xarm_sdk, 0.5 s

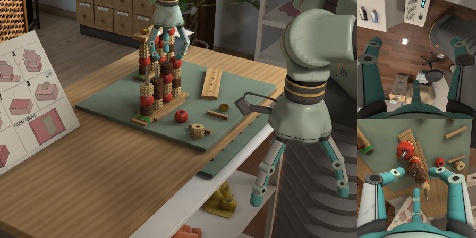R 439 -484 192, 0 1 -100, 9 100 1, 57, tips 0 -37 146, 31 18 147, -31 18 146. L 390 357 310, 0 0 -100, 0 -100 0, 142, tips 0 82 147, 71 -41 147, -71 -41 147. Base. Camera 731 1064 826, -19 -86 -48, -98 19 3
right.set_servo_cartesian([439.1, -484.0, 192.3, 179.5, -0.1, 174.7])
right.set_gripper_position(341)
right.move_thumb(0.0, -37.0, 146.5)
right.move_index(31.4, 18.4, 146.5)
right.move_middle(-31.0, 18.3, 146.2)
left.set_servo_cartesian([389.7, 357.0, 309.8, -180.0, 0.1, 0.0])
left.set_gripper_position(850)
left.move_thumb(0.0, 82.0, 146.6)
left.move_index(71.1, -41.0, 146.5)
left.move_middle(-71.1, -41.0, 146.5)
base.move(0.0, 0.0, 0.0)

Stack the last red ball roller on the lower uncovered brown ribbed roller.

right.set_servo_cartesian([419.3, -404.3, 164.6, 180.0, -0.3, 180.3])
right.set_gripper_position(361)
right.move_thumb(0.0, -38.4, 146.4)
right.move_index(33.1, 19.2, 146.4)
right.move_middle(-32.7, 19.1, 146.1)
left.set_servo_cartesian([389.8, 357.7, 309.6, -180.0, 0.1, 0.0])
base.move(0.2, -0.1, 0.0)
